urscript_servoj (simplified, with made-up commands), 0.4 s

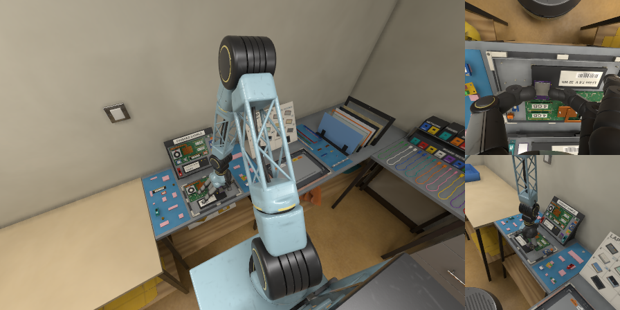R joints 12 41 9 130 -29 8 -68, 550 -20 52, 5 3 -100, -4 100 3, 20, tips 0 -24 158, 30 116 164, 0 20 160, -30 119 162. Torso joints 563. Base. Camera 12 167 935, 62 -30 -72, -44 -90 0
servoj([0.2013, 0.7122, 0.1568, 2.2697, -0.5080, 0.1310, -1.1878])
rq_move(221)
set_thumb([0.000, -0.024, 0.158])
set_index([0.030, 0.116, 0.164])
set_middle([0.000, 0.020, 0.160])
set_ring([-0.030, 0.119, 0.162])
set_torso([0.563])
set_base([0.000, 0.000, 0.0000])

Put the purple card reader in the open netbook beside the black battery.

servoj([0.3393, 0.7661, 0.1914, 2.2419, -0.5507, 0.1820, -1.2695])
rq_move(228)
set_thumb([0.000, -0.022, 0.157])
set_middle([0.000, 0.018, 0.159])
set_ring([-0.030, 0.120, 0.162])
